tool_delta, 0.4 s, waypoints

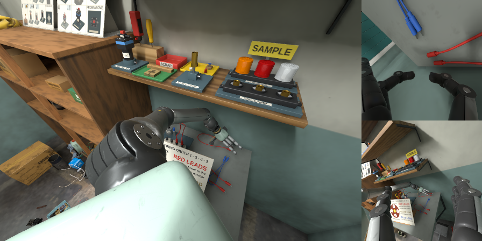R 417 235 -106, 3 7 100, 94 34 -5, 126, tips 0 -75 145, 23 74 147, 0 74 147, -23 74 147. L 335 730 542, 67 72 -17, -23 43 87, 26, tips 0 23 129, 23 -103 129, 0 -21 131, -23 -102 129. Base. Head 61 43. Camera 810, 0 68 73, 100 0 0

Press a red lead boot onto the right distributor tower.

R500500500500500500500t500500500 L505514544490512537501t500500500i500500500m500500500r500500500 B500500500 E499500
